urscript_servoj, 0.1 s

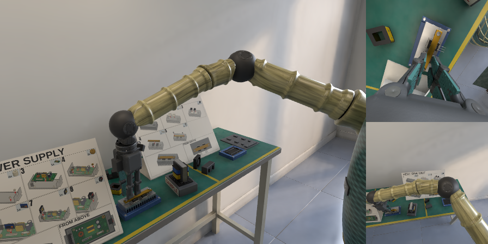R joints 112 2 60 73 -59 -72 -11, 820 174 82, 0 -1 -100, -95 32 0, 15. Torso joints 519. Base. Camera 359 738 566, 40 -85 -33, -91 -42 -2
servoj([1.9597, 0.0323, 1.0494, 1.2690, -1.0255, -1.2522, -0.2003])
rq_move(222)
set_torso([0.519])
set_base([0.000, 0.000, 0.0000])

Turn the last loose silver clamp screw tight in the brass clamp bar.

servoj([1.9291, 0.0340, 1.0878, 1.2421, -1.0654, -1.2800, -0.5282])
set_base([0.000, 0.000, -0.0004])
